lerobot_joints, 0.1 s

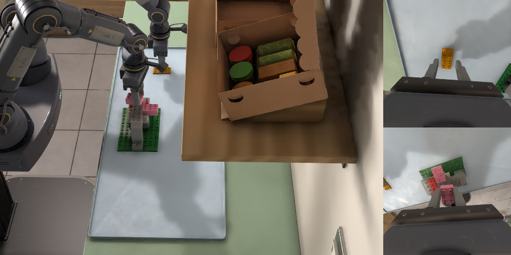R joints -36 42 -11 97 -14 51 48, 443 -17 167, 1 0 -100, -20 -98 0, 30. L joints 6 46 -10 95 -21 37 6, 493 289 44, 0 0 -100, 3 -100 0, 42. Torso joints 531. Base. Camera 646 -1363 1449, -2 69 -72, 100 2 -1
{"right_j1.pos": -36.4, "right_j2.pos": 41.9, "right_j3.pos": -11.3, "right_j4.pos": 97.0, "right_j5.pos": -13.6, "right_j6.pos": 51.4, "right_j7.pos": 48.4, "right_grip.pos": 28, "left_j1.pos": 5.5, "left_j2.pos": 45.7, "left_j3.pos": -9.6, "left_j4.pos": 94.8, "left_j5.pos": -21.1, "left_j6.pos": 37.3, "left_j7.pos": 6.0, "left_grip.pos": 39, "t1.pos": 531.4, "forward.pos": 0.0, "left.pos": 0.0, "turn_left.pos": 0.0}

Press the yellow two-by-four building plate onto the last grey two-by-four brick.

{"right_j1.pos": -37.6, "right_j2.pos": 42.0, "right_j3.pos": -8.6, "right_j4.pos": 102.3, "right_j5.pos": -15.8, "right_j6.pos": 47.4, "right_j7.pos": 43.5, "right_grip.pos": 0, "left_j1.pos": 5.5, "left_j2.pos": 45.7, "left_j3.pos": -9.7, "left_j4.pos": 94.8, "left_j5.pos": -21.1, "left_j6.pos": 37.3, "left_j7.pos": 6.0, "left_grip.pos": 39, "t1.pos": 531.4, "forward.pos": 0.2, "left.pos": 0.0, "turn_left.pos": 0.0}
